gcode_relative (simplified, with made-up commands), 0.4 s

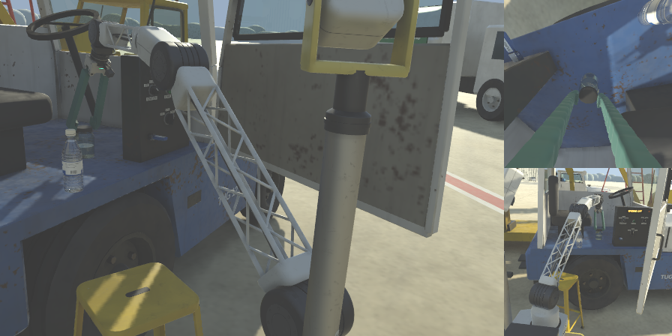R 1275 -280 175, 49 -7 -87, 14 99 0, 65. Camera -280 717 543, 55 -78 -28, -80 -59 6

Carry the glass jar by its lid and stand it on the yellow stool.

G91 G1 X0.2 Y0.0 Z3.0 A0.0 B0.0 C0.0 S55.6
